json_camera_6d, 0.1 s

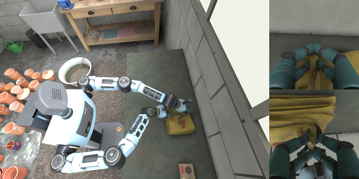R 250 154 926, 78 7 62, -22 -90 38, 2, tips 19 -11 129, 19 8 129, -19 5 128, -19 -6 128. L 380 137 920, 77 30 57, 4 86 -50, 0, tips 19 4 131, 19 -5 132, -19 -7 129, -19 10 130. Base. Camera 1805, -11 -50 -86
{"right": {"position": [0.250, 0.154, 0.926], "rotation": [-0.580, 0.438, 0.687, -0.223, -0.896, 0.383], "gripper": 0.002, "thumb": [0.019, -0.011, 0.129], "index": [0.019, 0.008, 0.129], "middle": [-0.019, 0.005, 0.128], "ring": [-0.019, -0.006, 0.128]}, "left": {"position": [0.380, 0.137, 0.920], "rotation": [0.639, -0.407, -0.653, 0.036, 0.864, -0.503], "gripper": 0.000, "thumb": [0.019, 0.004, 0.131], "index": [0.019, -0.005, 0.132], "middle": [-0.019, -0.007, 0.129], "ring": [-0.019, 0.010, 0.130]}, "base": [0.000, 0.000, 0.000]}

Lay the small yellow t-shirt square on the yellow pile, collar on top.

{"right": {"position": [0.250, 0.153, 0.927], "rotation": [-0.581, 0.437, 0.687, -0.223, -0.897, 0.383], "gripper": 0.000, "thumb": [0.019, 0.000, 0.125], "index": [0.019, -0.008, 0.121], "middle": [-0.019, -0.008, 0.121], "ring": [-0.019, 0.007, 0.121]}, "left": {"position": [0.380, 0.136, 0.921], "rotation": [0.639, -0.407, -0.653, 0.036, 0.864, -0.503], "gripper": 0.000, "thumb": [0.019, -0.024, 0.111], "index": [0.019, 0.038, 0.094], "middle": [-0.019, 0.029, 0.102], "ring": [-0.019, -0.029, 0.100]}, "base": [0.000, 0.000, 0.000]}
